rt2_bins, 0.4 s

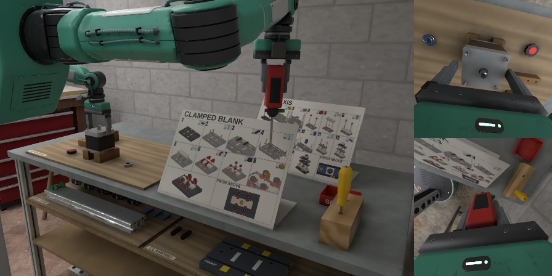R 313 -676 378, -1 1 -100, 35 -94 -1, 42. L 528 93 137, 1 1 -100, 19 98 1, 104. Base. Camera -553 -845 490, 89 37 -28, 38 -92 0

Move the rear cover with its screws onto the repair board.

0 145 58 104 128 128 83 191 128 128 128 128 128 128 13 128 128 128
